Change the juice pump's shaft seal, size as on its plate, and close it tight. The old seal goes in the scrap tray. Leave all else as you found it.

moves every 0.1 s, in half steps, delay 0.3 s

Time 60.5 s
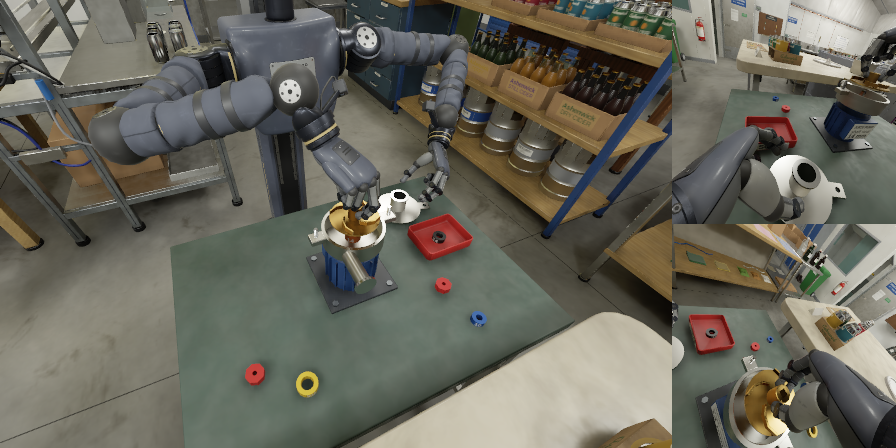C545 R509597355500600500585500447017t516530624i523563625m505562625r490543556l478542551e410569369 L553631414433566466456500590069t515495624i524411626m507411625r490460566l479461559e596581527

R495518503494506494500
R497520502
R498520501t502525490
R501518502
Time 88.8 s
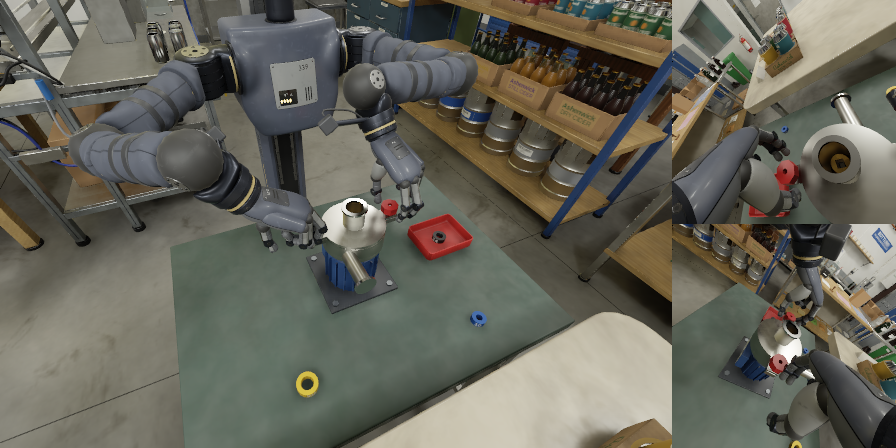C545 R480603340500600500597500526047t515515625i522576625m506578625r490540566l478540559e396577372 L527603363500600501432500573048t515485624i524422626m507422625r490459566l479461560e569566436

R527506540502484503500i500504500m502507502e514496496
R544508523501486502500m502509502 L503500501
R554508505499486503500i500502500m501513503
R549510498499486503500m501519505
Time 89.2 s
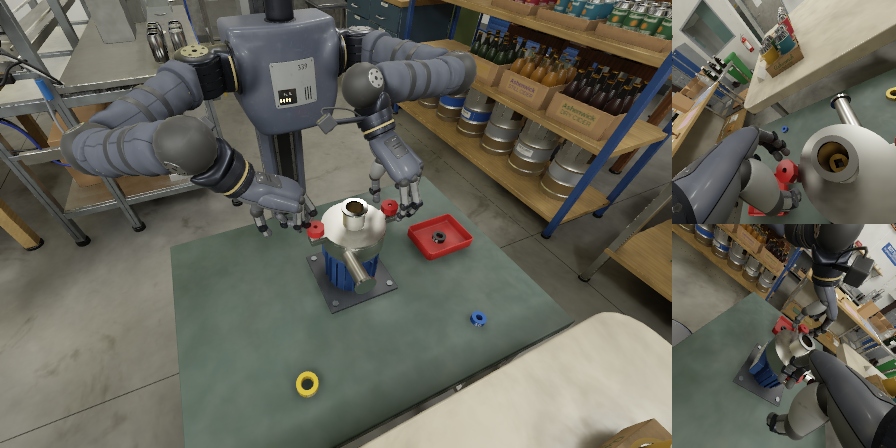C545 R478602349501600500594499535042t515515625i524575625m506570623r490540566l478540559e391578373 L527602363500600500432500573047t515485624i524422626m507422625r490459566l479461560e569566436

R542510501499488503500m501527507 L508504497
R538510496500488500500m500534508
R539512483500488500500m499538508 L511506495
R538516474500490500500m498537506
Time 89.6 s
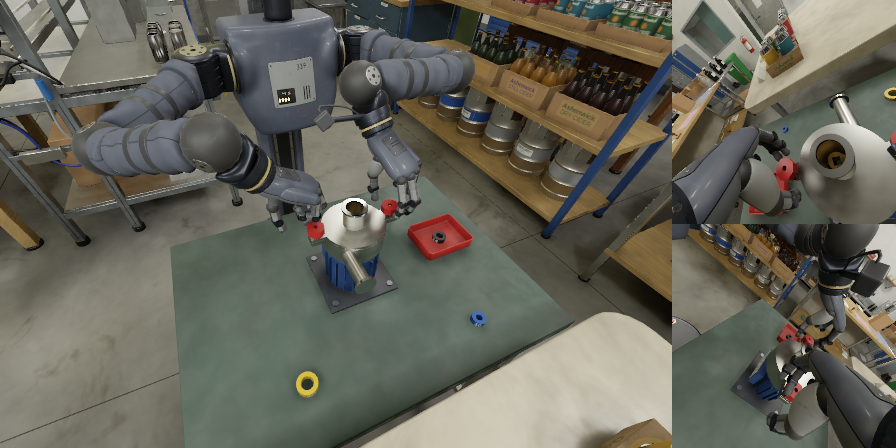C545 R484601351500600500589500545037t515515625i524578625m507557618r490540566l478540559e398577371 L526601364500600500432501573047t515485624i524422626m507422625r490459566l479461560e569566436

R527510479501490502500m498503500 L506504494
R518502491498494501500m497497499 L496498501
R516500499498498504500m496495499
Rm497497499 L507502500
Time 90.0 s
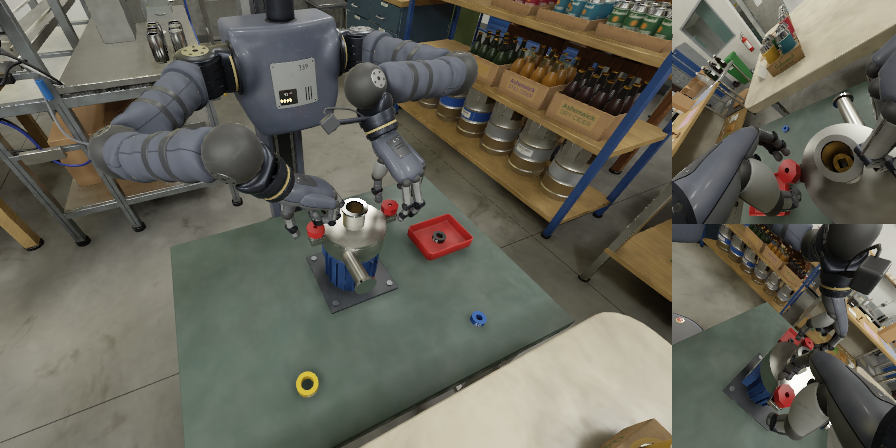C545 R489602349501600501584499554052t515515625i524578625m510587627r490540566l478540559e405577370 L528602363500600500432500573047t515485624i524422626m507422625r490459566l479461560e569566437

Rm497500500
Rm496503500
R509504499
L504502499
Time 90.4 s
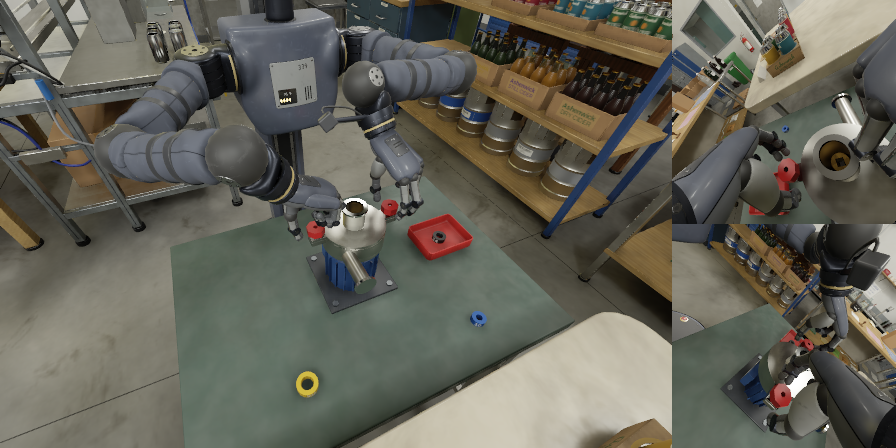C545 R491602348501600500583499556047t515515625i524578625m508577625r490540566l478540559e408577369 L527602364500600500432500573047t515485624i524422626m507422625r490459566l479461560e569566436

Rm497504500 L506504498
Rm498505500 L506504498
Rm499506500
L503500501
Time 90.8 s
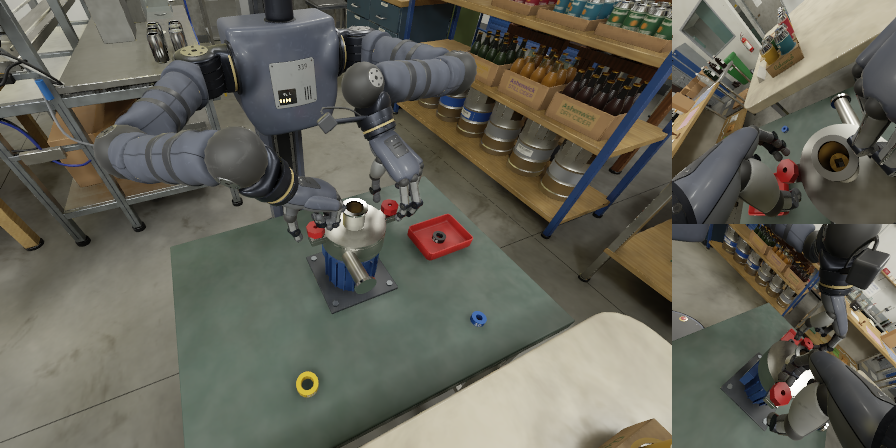C545 R491602348501600500583499556046t515515625i524578625m506575625r490540566l478540559e408577369 L527602363500600500432500573047t515485624i524422626m507422625r490459566l479461560e569566436

Rm499507501
Rt500502500i500498500m501503501 Lt500498500i500502500m500501500
R508502504499520503500t500506500i500495500m502497501 L503500501500528500500t500495500i500506500m500505500e521496517
R506502506499548503500m502496500 L503500501500568500500t500495500
R503500505499546503500t500505500i500495500m501495500 L504500502500562500500t500495500i500506500m500505500
R501498502500522500500t500505500i500495500m500494500 L501498502500528500500t500496500i500506500m500505500
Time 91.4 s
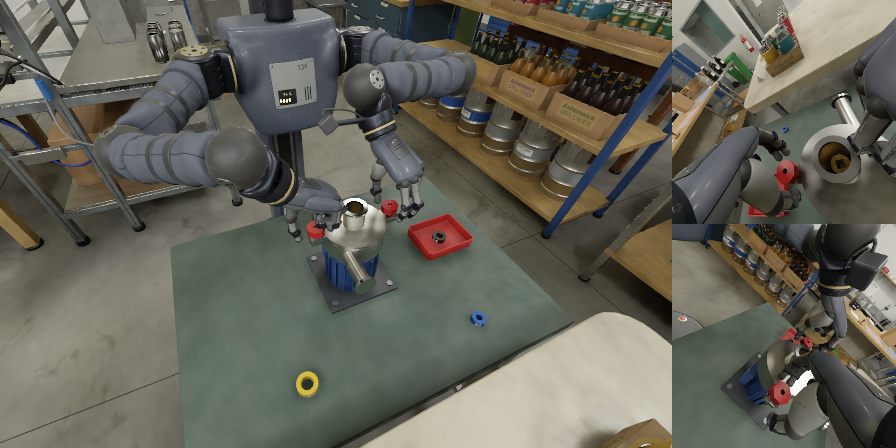C545 R491602347501600500583499555046t515516625i524577625m505576625r490540566l478540559e408577369 L527603363500600500432500573047t515484624i524422626m507423625r490459566l479461560e569567436

R499498498t500505500i500495500m500495500 Lt500496500i500506500m500505500
Rt500501500i500495500m500494500 Lt500496500i500506500m500505500
Ri500495500m500494500 Lt500495500i500506500m500505500
Rt500511497i499495499m500495498 Lt500500499i500501499m500505500
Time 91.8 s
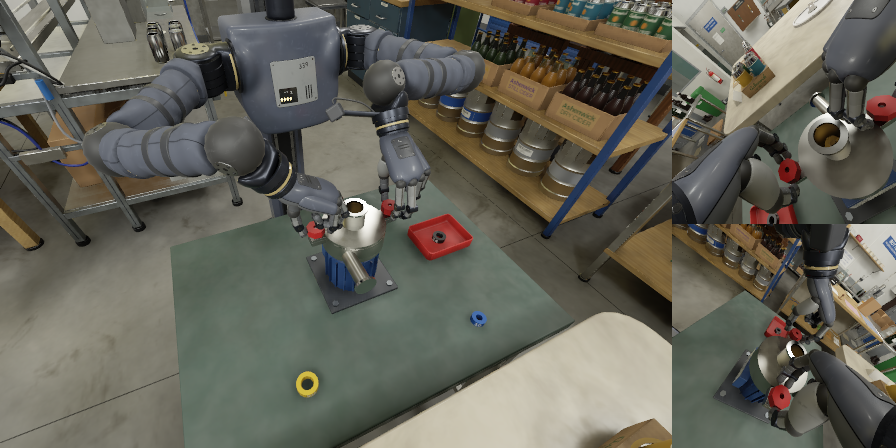C545 R492602348500600500595500532033t515522625i524571625m507570626r490540566l478540559e402577370 L528602363500600500462500592034t515478624i524430626m507429625r490459566l479461560e576567442

R498500501500518500500t502528491i498489496m499489494r500500498l501500498 Lt500497499i500504499m500501500
R497500499500544500500t504541482i498483493m499483491r500500497 L498500501500502500500t501480495i498512497m499507497r500500498l500500499
R498498501500568500500t505541482i498481493m499483492l501500497 L499500503500520500500t503467489i497518494m499513494r500500497l501500497
R501498502500584500500i497480493m499482491r500500497 L499500503498546501500
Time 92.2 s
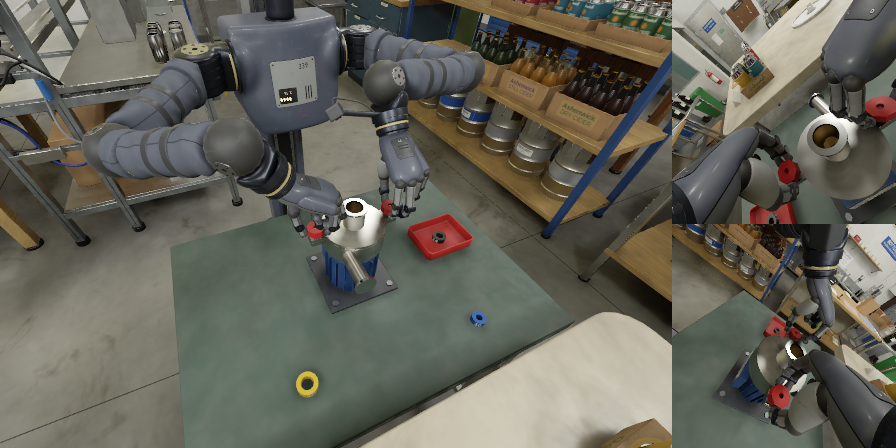C545 R492602348500600500595500531027t515523625i524566626m507565626r490540566l478540559e402577370 L528602363500600500462500592028t515477625i524433626m507434626r490459566l479461560e575567442

R501496502500592500500t511538483r500500497l500500498 L501500502500572500500i498519493m500513494r500500497l501499497
R502496499500596500500t515538483i496483494m499480491l500500498e489476502 L500500500500590500500t504467488i497521493m499515494r500500497
R501496497500596500500t518539482r500500497l500501498 L500500500500598500500t504463485i496523492m499517493r500500497l500500498
R499496498500594500500 L501500502500598500500t504460482i496525491m499518492r500500497l500500498
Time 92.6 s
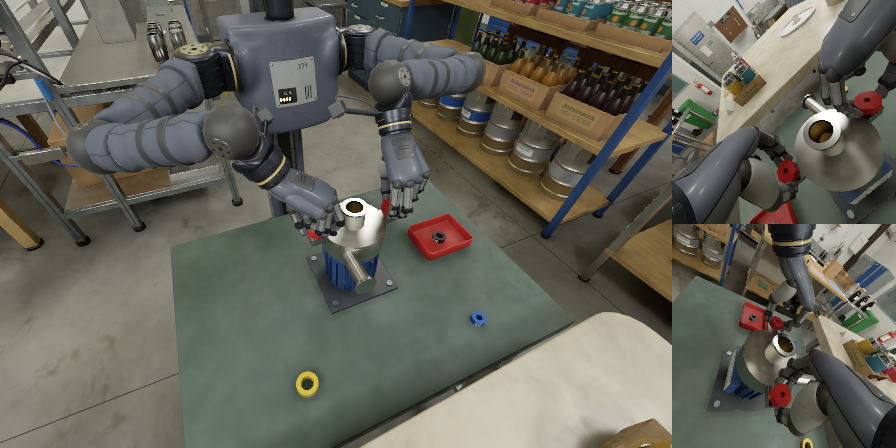C545 R491603348500600500599500486021t508528623i525564624m506565625r491540562l479540556e394576372 L527603363500600500477500597025t515474624i524434626m506435625r490459564l479461557e578569444

R499496498500592500500t521539482r499501497l500501498e544478490 L501500502501596502500t502460482i497526490l500500498e498514501
R499496498500594500500t524539482m497479490l500501498 L499500503501596502500t499461482r500499497l500499498e478516474
R497496499498588501500t527539482m497478490 L498498501500592500500t497462483l500499498
R497496499498576501500t529538481m497478489r500501499l500501499 L499498503500580500500
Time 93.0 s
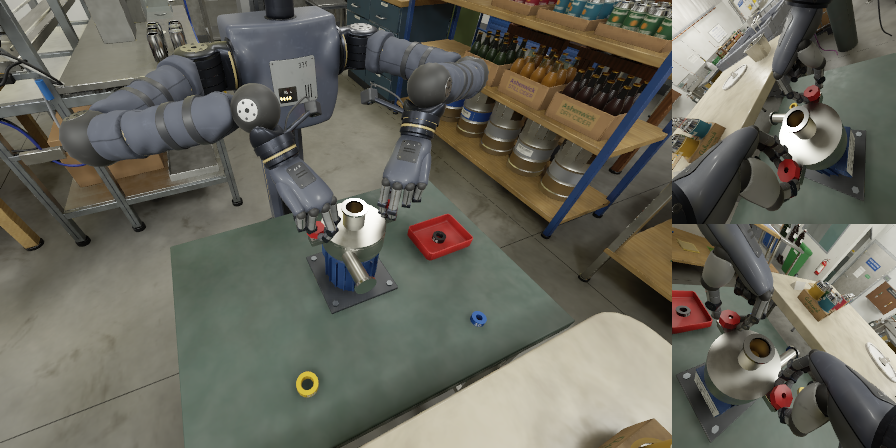C545 R492603348500600501567500426020t502529622i525562624m508566625r491540559l479540554e396572371 L528603363501600500545499589023t519473624i524433626m505437625r490460560l479461554e582573448

R496496501501556502500 L499498506500556500500t493463483r499499498l500499499
R499496503501528502500i495484493m500482491r500502499 L499498506500528500500
Rt515538483i496480493m502486494e516490499 Lt488462482l500499499
L502498506
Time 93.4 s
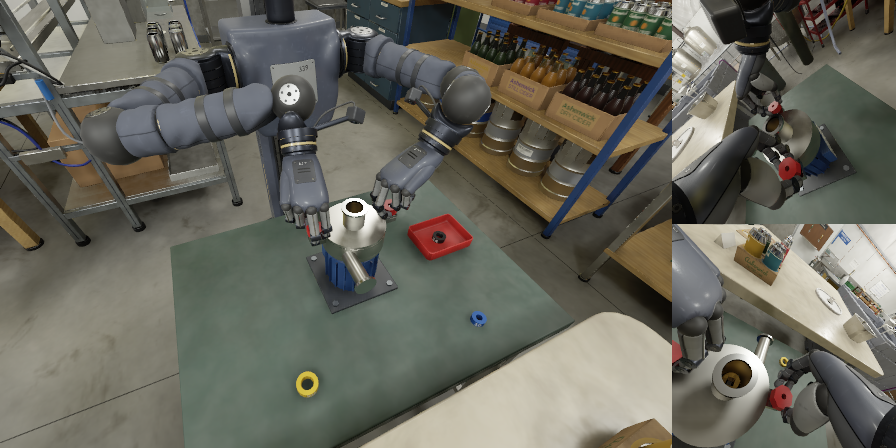C545 R492603347501600499513499401016t499531621i526561624m505563624r490541557l478542552e408569369 L528603362500600500590500544021t525472624i526434626m504438624r490459558l479459552e575576442

R519494507 Lt487462482r500499499
Rt514526488i494482494m499494497 Lt493480494i497513496m501507497r500499500
R522494507t511504499i496496498m500508502r500498503l500499501 L502496506t501500500i500500501m500501500r500500501
R522492507t510477504i498515500m501525504r500498507l500499504 Lt500501500i500499500m500499500r500501500
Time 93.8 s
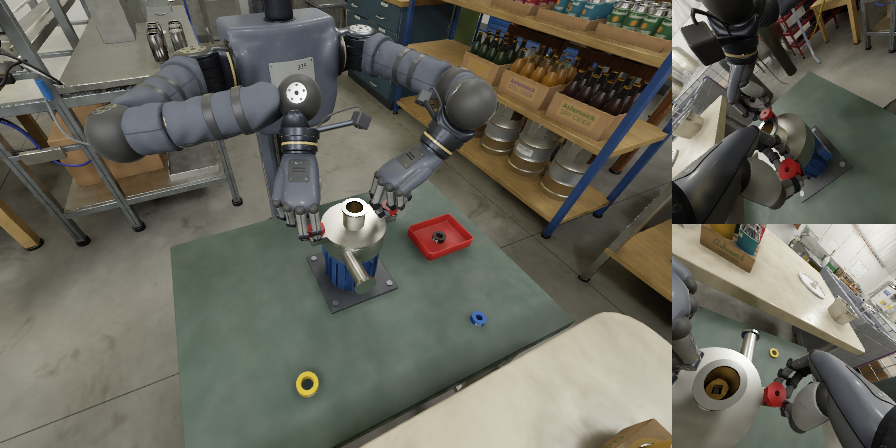C545 R489603347499600499500499400004t505539620i527563625m507553621r490543556l478542551e410568369 L527603362501600500594500534021t526472624i526435626m504439624r490458556l478458551e574576440

Rt509468504i499521500m500530504r500499505l501498505 L503496505t500502500i501498500m500498500
R517492508t512467503i499522500m500528502r500500503l500499503 L503494505t500503499i500497499m500497499
R506490506t509480500i499511500m499513500r500500502l500500502 L502488503t497507500i500493499m500493500r500501502l500501502
R498478501t503495500m500504500r500500502l500500502 L498474501t493514500i500486498m501484499r500501504l500501503
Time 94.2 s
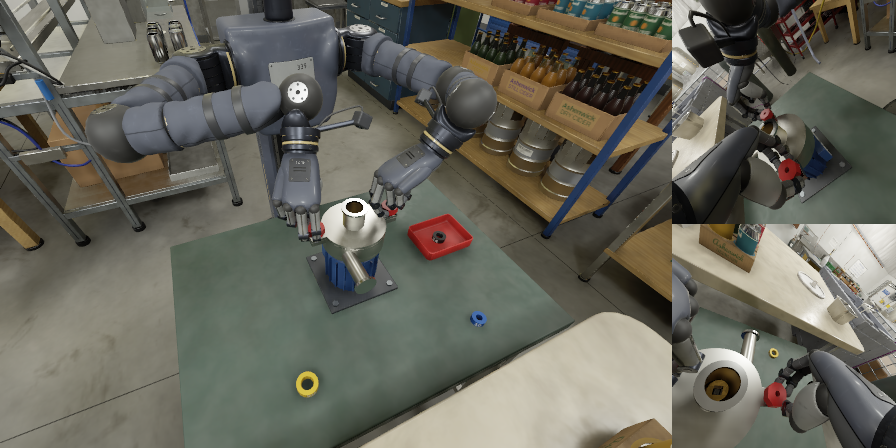C545 R489602347499600499499499400014t503535621i525567625m507562623r490541559l478541553e410567369 L527602363500600500594500533024t526474624i525433627m503437625r490458556l478458551e574576440

R496464501502500499500t500502500r500500502 L496460501t492516501i499480498m502476499l501502506
R496456501497496499500r500500502 L497456502498496501500t493512500i498488499m503484500r500501506l500501504
R496456501490488499500l500500501 L502458503491488501500i498496500m502495500l500500503
R490462499483480499500r500500502 L511464505485480503500t497502500i499502501r500500504l500500502
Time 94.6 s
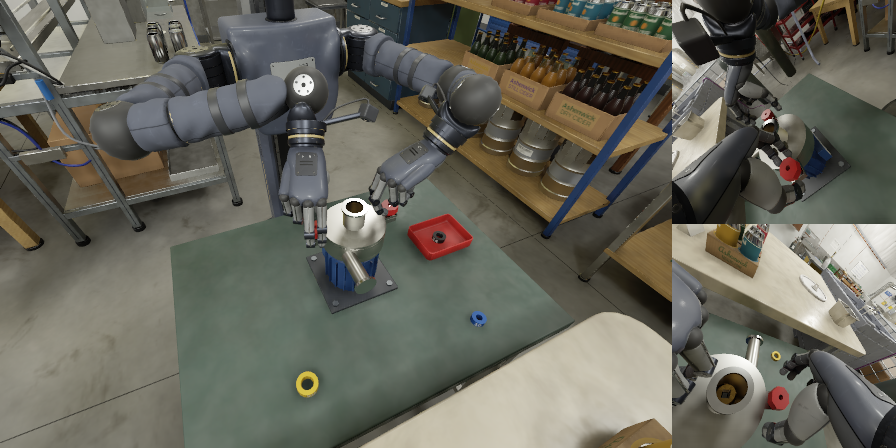C545 R492599348500600500501500400069t516503624i524587625m506588625r490541563l478540557e412566369 L528600363500600500594500533041t523481624i526424626m503427625r490459558l478459552e573574440

R481472496478476500500r500499501 L517472511481476503500r500500502
R474480493478474500500l501499501 L524480515478474503500r500500502l501500501
R468486492477472498500e434498513 L527486515479472504500l501500501
R466488489477472498500 L528488517479472504500
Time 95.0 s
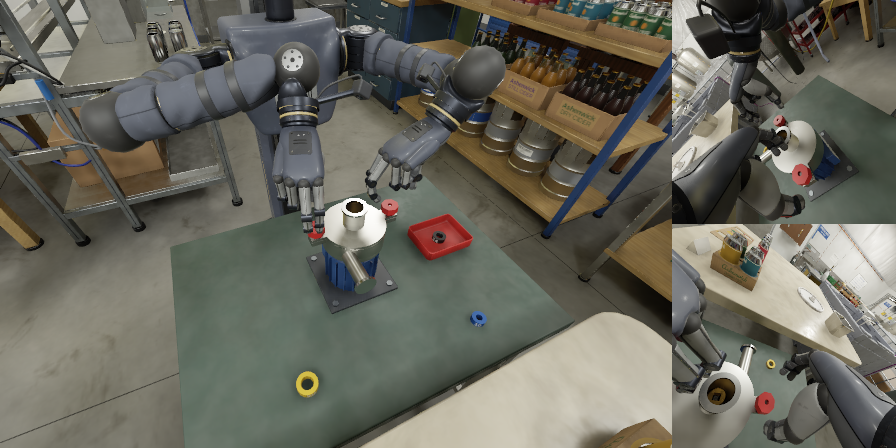C545 R490590347501600493509493401066t515506624i524587626m506587625r490541565l478540558e409563370 L528591363499600494591503540066t516493624i524412625m506412625r490460564l478460557e576571442

R462490487477472498500 L528490517478472503500
R461492488477474498500 L531492518478472503500l500501501e537504559
R459490489476474499500 L533492517479474504500
R458490487477472501500e421510536 L534490518479474504500
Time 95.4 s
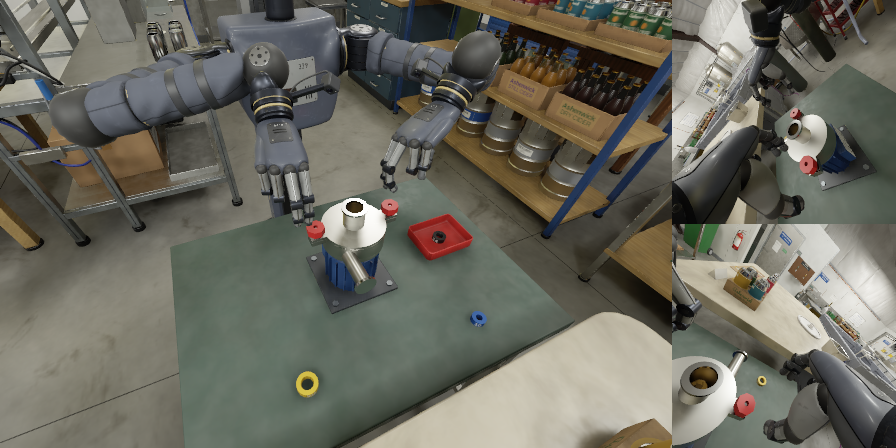C545 R484586345504597476528476407066t515506624i524587626m507587625r490540566l479539559e395562372 L534587366500597477581513557065t515493625i524413626m506413625r490460566l479460559e586574454

R459490486478472500500 L534492518479472504500
R459492486477474498500 L532494519478472503500
R458494487477474498500 L531496518478474503500
R465494487480478499500 L533494517478474503500
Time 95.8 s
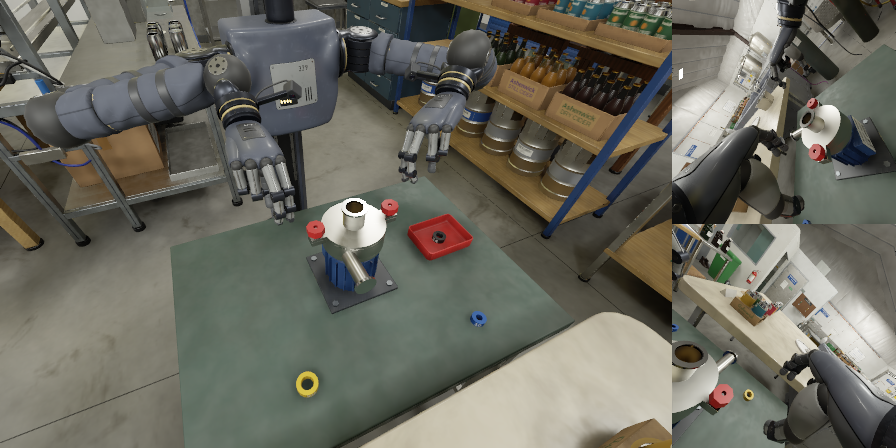C545 R475584341511591461546460421066t515506624i524587626m507587625r490540566l479539559e378566379 L541585369504592462567526569065t515493625i524413626m506413625r490460566l479461559e593575467

R476496492487484499500 L533494517479472504500
R488498496493490500500 L526494514481476503500
R494498499 L518496509487484502500
R499500498 L512498504494492502500
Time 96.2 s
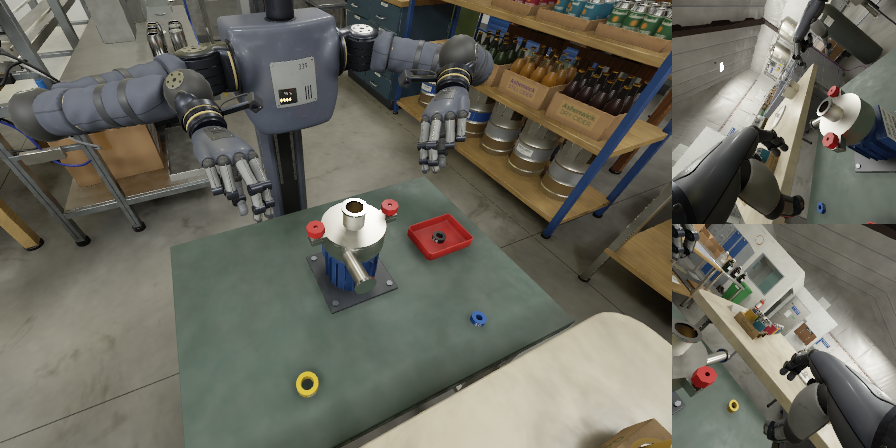C545 R467582338520584449559448438066t515506624i524587626m507587625r490540566l479539559e364569388 L548583372511585448551540576065t515493625i524413626m506413625r490460566l478461559e597578479

hold
L501500502500498500500
hold
L500500500
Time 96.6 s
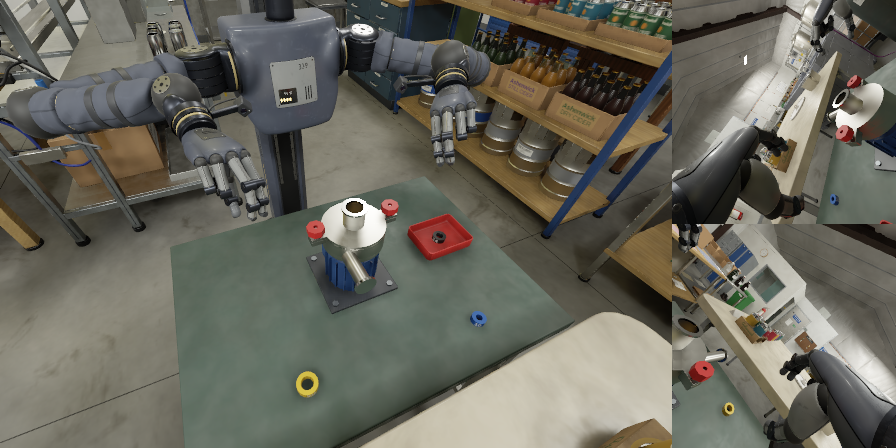C545 R465582337522582447562446443066t515506624i524587626m507587625r490540566l479539559e361570391 L553582374516579441541549577065t515493625i524413626m506413625r490460566l478461559e598580484

hold
hold
hold
hold
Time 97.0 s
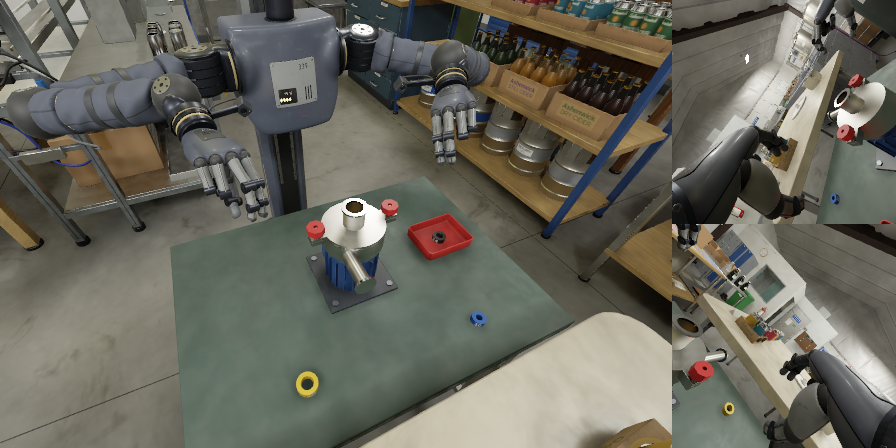C545 R465582337522582448562446443066t515506624i524587626m507587625r490540566l479539559e361570391 L553582375517579441540549578065t515493625i524413626m506413625r490460566l478461559e598580484

hold
hold
hold
hold
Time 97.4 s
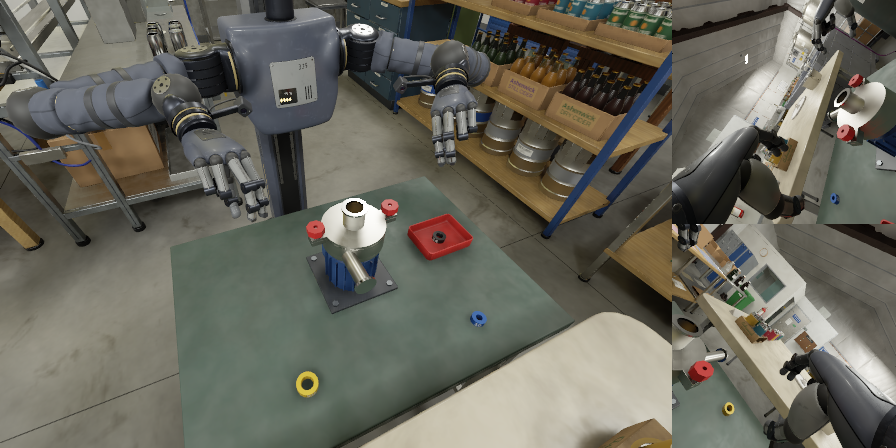C545 R465582337522582448562447443066t515506624i524587626m507587625r490540566l479539559e361570391 L553582374517579441540549578065t515493625i524413626m506413625r490460566l478461559e598580484

hold
hold
hold
hold
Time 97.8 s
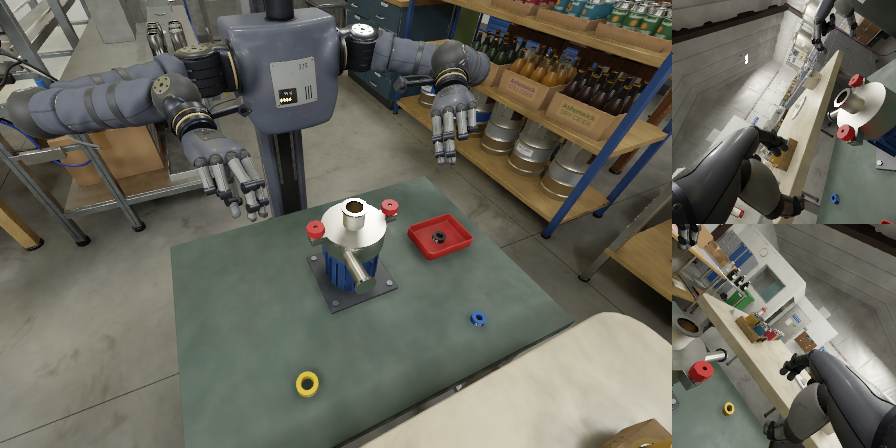C545 R465582337522582448562447443066t515506624i524587626m507587625r490540566l479539559e361570391 L553582374517579441540549578065t515493625i524413626m506413625r490460566l478461559e598580484

done
